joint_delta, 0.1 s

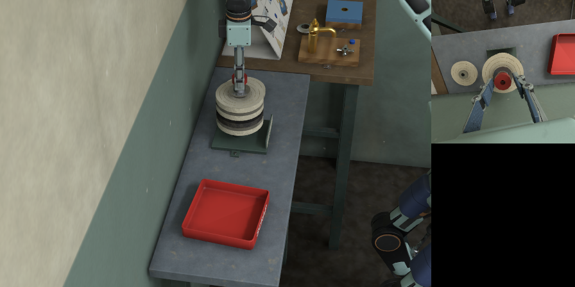R joints 18 36 11 72 -7 73 -9, 599 -111 1059, 0 0 -100, -4 100 0, 53. Torso joints 362. Base. Camera 530 1445 2164, 7 -76 -65, -100 -6 -3

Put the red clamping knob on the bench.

R466497444500535498734500 B500500500
